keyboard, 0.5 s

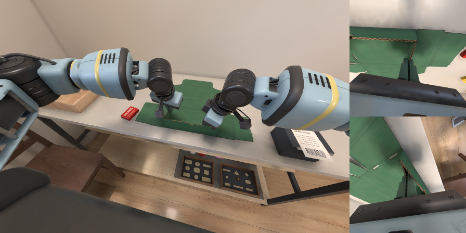R 124 366 293, -15 96 24, -52 13 -84, 2. L -19 363 370, 11 94 33, -92 -3 39, 2. Base. Camera 429, 0 74 67, 100 0 0

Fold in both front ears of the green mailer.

R> d53 r6 w27 i2 e58 j8 x2 L> d22 f1 s17 i1 e26 j4 x2
